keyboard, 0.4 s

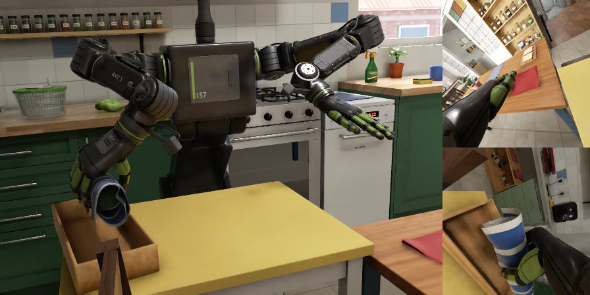R -250 274 776, -25 87 43, -80 7 -60, 47, tips 23 11 124, 20 72 126, 3 74 127, -12 71 122, -28 64 109. L 301 263 999, 14 98 -16, -66 21 72, 29, tips 56 -104 74, 27 -144 97, 4 -153 102, -18 -145 97, -40 -120 89. Base. Camera 395, -1 24 97, 100 5 0

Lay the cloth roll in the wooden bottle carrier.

R> d1 f37 w1 i3 e1 j2 x15 L> x1
